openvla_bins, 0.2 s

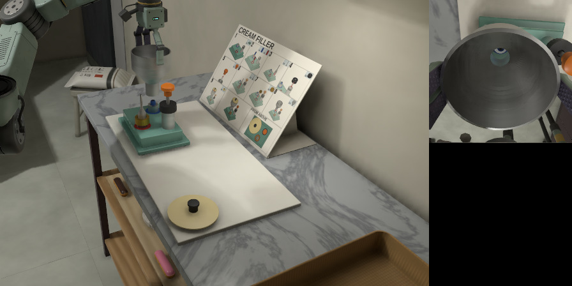R -183 -251 1200, -4 85 52, 49 47 -73, 115. Camera 664, 5 -85 -53

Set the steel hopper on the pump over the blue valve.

127 132 131 128 128 128 232
